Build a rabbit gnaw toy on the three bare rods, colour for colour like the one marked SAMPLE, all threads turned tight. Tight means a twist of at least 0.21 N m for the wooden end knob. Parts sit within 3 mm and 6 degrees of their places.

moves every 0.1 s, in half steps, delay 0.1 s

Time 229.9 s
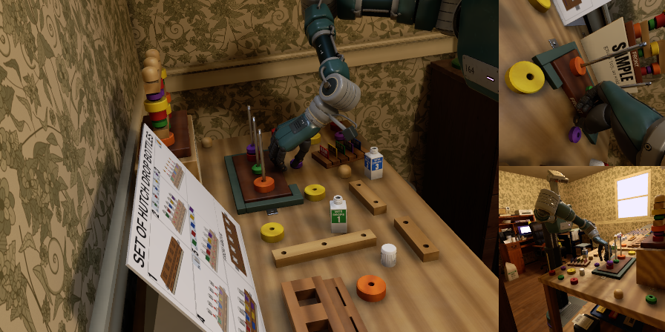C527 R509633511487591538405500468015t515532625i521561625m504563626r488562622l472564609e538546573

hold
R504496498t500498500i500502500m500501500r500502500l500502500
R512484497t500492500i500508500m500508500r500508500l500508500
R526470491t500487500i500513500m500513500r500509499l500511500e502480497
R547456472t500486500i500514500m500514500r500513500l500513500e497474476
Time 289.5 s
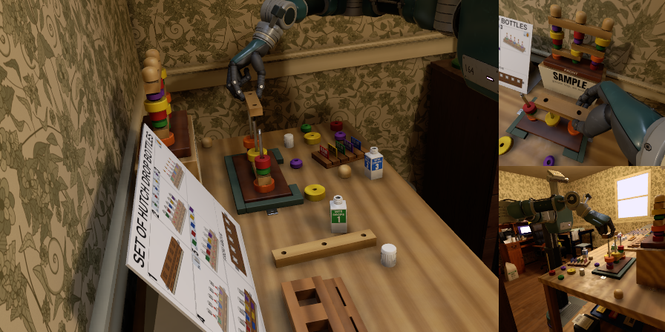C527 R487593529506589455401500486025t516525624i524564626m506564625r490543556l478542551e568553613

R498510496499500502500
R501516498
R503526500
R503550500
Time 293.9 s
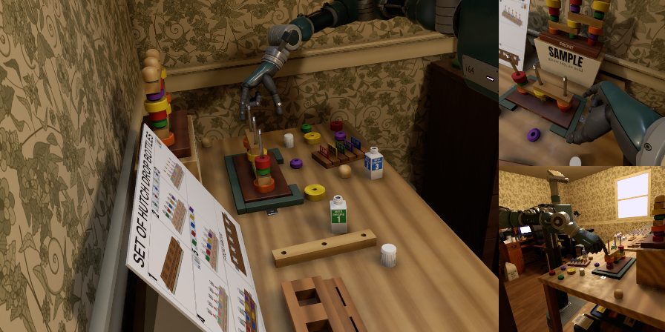C527 R495612546511589456403500475055t515500625i515596625m506544575r490541565l478539559e581558620

R574532585503452502500t500505500i500487500
R580538584503448502500t500505500i500494500
R578538583503448502500t500504500i500495500
R573540577504454501500
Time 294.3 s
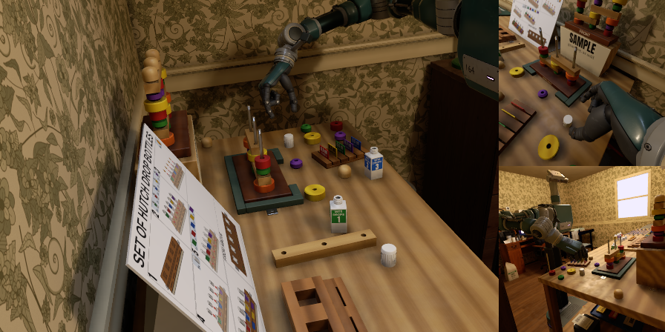C527 R510618563522590463415499447038t515510624i515581625m506544575r490541565l478539559e593558625

R564540568504462501500t500503500
R548536547502474501500t500504500i500495500m500500499
R531528529502484501500t500501500i499500500m500500499
R513516512t500503500i500497500
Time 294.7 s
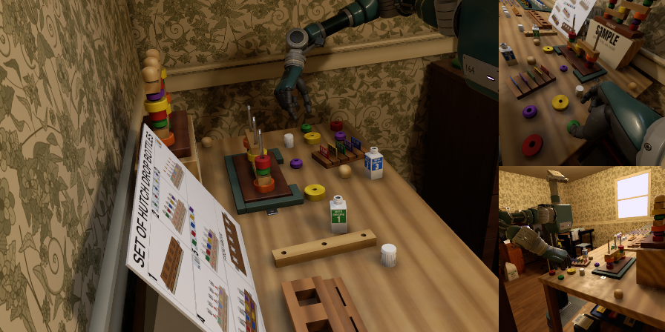C527 R523626577529591471432499427032t515514624i515578625m506544574r490541565l478539559e599558626

Rt500499500i500502500m500500501
hold
R504498498t500499500
R504502498t500503500i500497500
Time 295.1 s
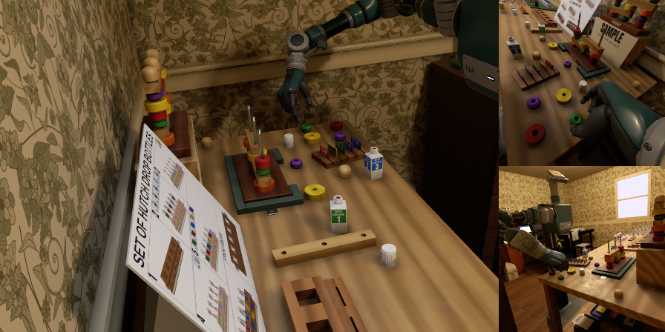C527 R525628579530591473434500425032t515514625i515579625m506544575r490541565l478539559e600558626

R503518500t500505500i500495500
R503536500t500505500i500495500
R503544500t500505500i500495500
R501538498t500504500i500495500
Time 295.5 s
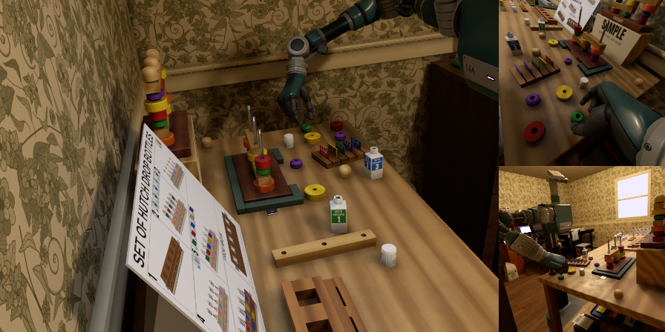C527 R525633579531591473434500425025t515519625i515574625m506544575r490541565l478539559e599558626

R502526497t500504500i500495500
R502512497t500504500i500495500
R504504498t500505500i500495500
R503502500t500505500i500495500
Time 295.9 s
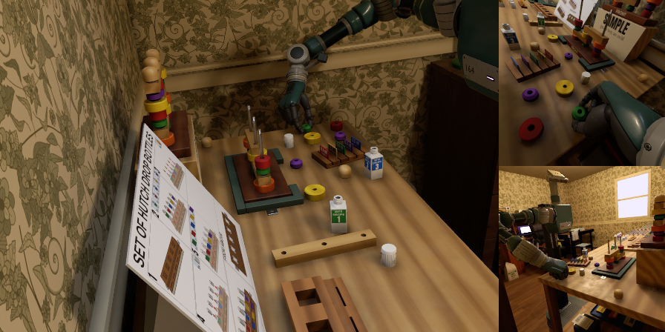C527 R525638579530591473434500425018t515524625i516569626m506544575r490541565l478539559e597560626

Rt500502499i500497499
R501500498t500506498i500493498m500500498r500500499l501500499
Rt500510497i501489497m500500497r500500497l501500497
Rt500512497i501489497m500500497
R502496497m500500497r500500497l501500497
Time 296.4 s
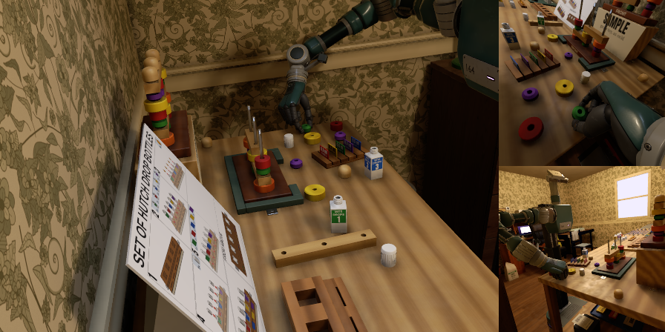C527 R525638579530591473434500425016t516525624i515567625m506544573r490541564l479539558e596560626

R502486497m500500497r500500497l500500498
R499472494i502489497m500500497l500500498
R492456487m500500497r500500497l500500498
R482442477
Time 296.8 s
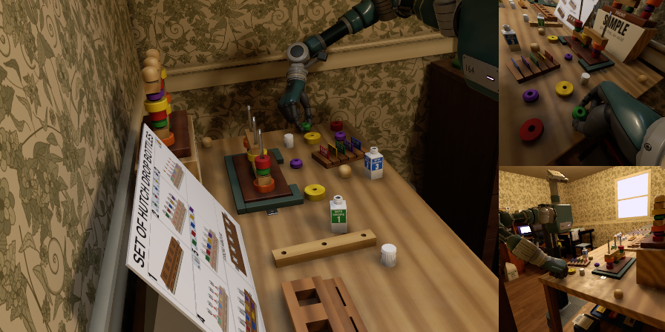C527 R525636579530591473434500425015t515525624i515567625m506544569r490540561l479539555e597559626

R466432461m500500497r500501497l500501498
R452426446500502500500
R440422430500504500500m500500497l500501498
R429420420500506500500m500500497r499501499l500501499
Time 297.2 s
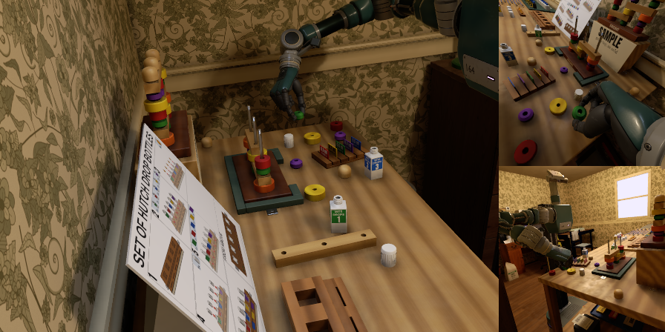C527 R518623572530591473434500425015t515525624i516567625m506544566r490541557l479540552e594559625

R424424414500508500500
R421428411500508500500
R421430411499508502500m500501499r500501499
R421430411499506502500
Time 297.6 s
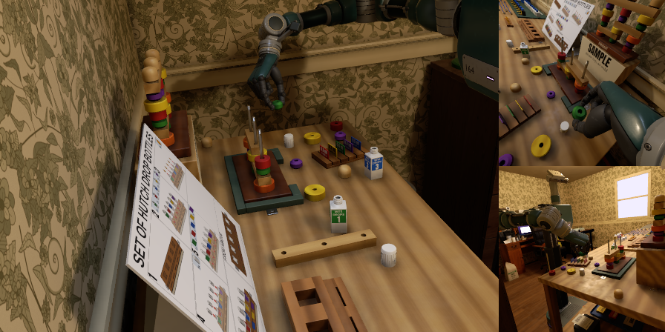C527 R502608555529591472430500429015t515525624i516567625m506544563r490542557l478541551e578560619

R427434413
R435444419500502500500
R453458439
R470472459
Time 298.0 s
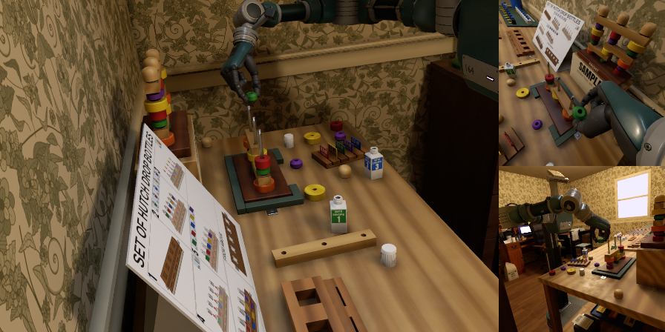C527 R486595539528591470428500430016t515525624i516567625m506545562r490543556l478541551e561558607

R487486481
hold
hold
hold
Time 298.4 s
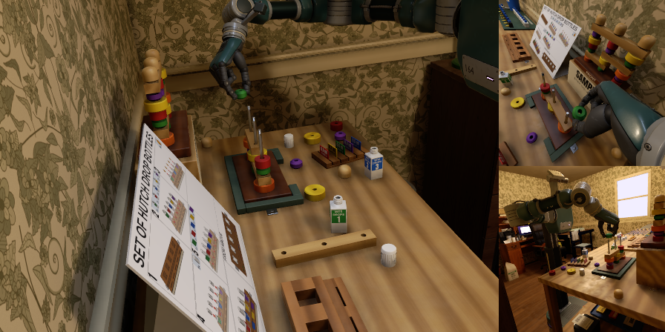C527 R481592533528591470428500431016t515525624i516567625m506545562r490543556l478541551e556557603

R512502487
R523506475
R527508473
R524508477
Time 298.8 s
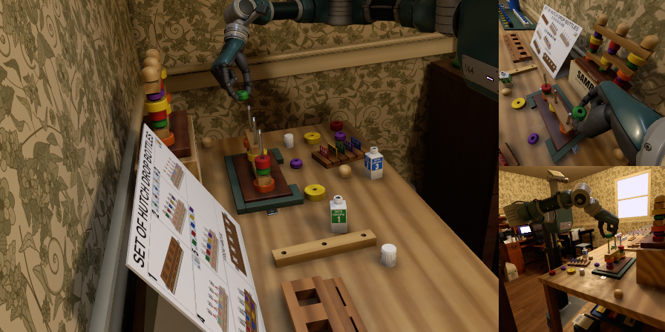C527 R484593530528591470428500431016t515525624i516567625m506545562r490543556l478541551e557558604

R514508488
R506510495
R501516498
R501524498
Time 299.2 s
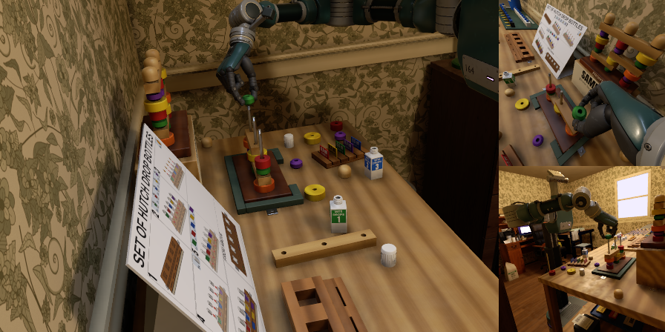C527 R486595529528591470428500431016t515525624i516567625m506545562r490543556l478541551e558559604

R502540497
R504556498
R504566498
R501564498e501520498
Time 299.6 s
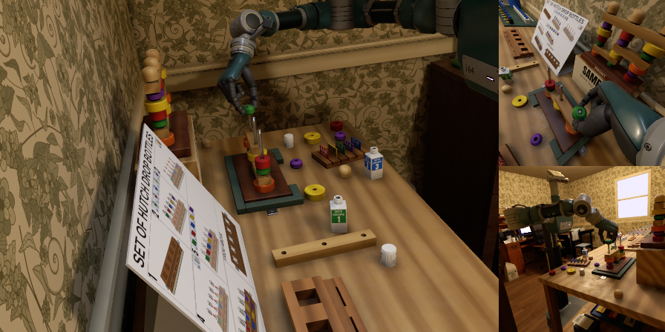C527 R486603528528591470428500431016t515525624i516567625m506545562r490543556l478541551e558561604

R501548498
R501528498
hold
hold
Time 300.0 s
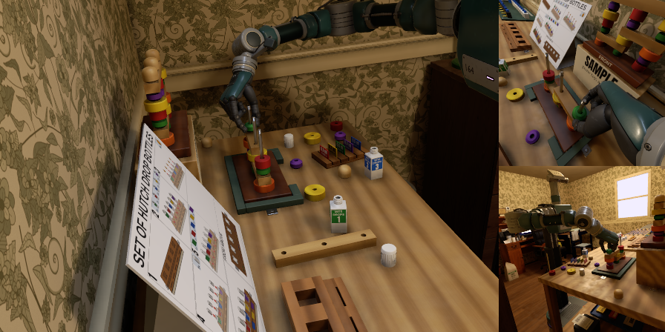C527 R486613529528591470428500431016t515525624i516566625m506545562r490543556l478541551e558565604

hold
R504500498t501509498i500492498
R504502498t500503500i500497500
Rt500499500i500501500
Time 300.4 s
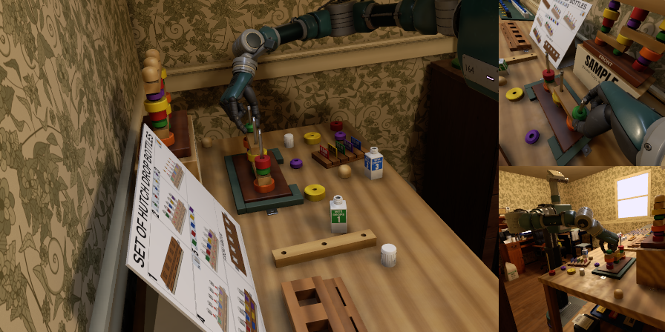C527 R486613528528591470428500431016t515525624i515567625m506545562r490543556l478541551e558565604

R502496501t500499500i501501500
R499484512t500498500i501502500
R499470529t500498500i500502500
R522462558500502500500t500494500i500506500m500499502r500499501l500499501
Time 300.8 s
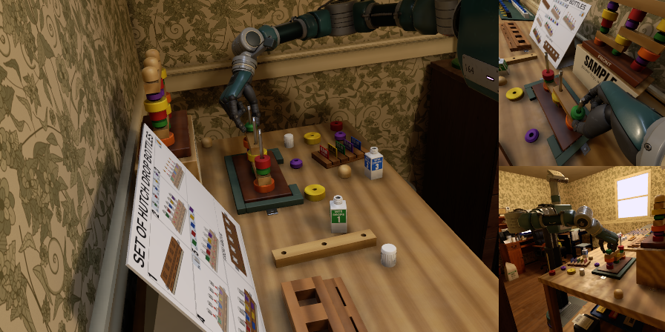C527 R485612530528591470428500431019t515523624i516569625m506545562r490543556l478541551e558564604

R554462578500504500500t500492500i500509500m500499506r500497503l500499504
R593476579500504500500i500508500r500498506l500499503
R618496565500504500500t500496500m500500506l501499506
R633522548500506500500i499501500m500500506r500500503
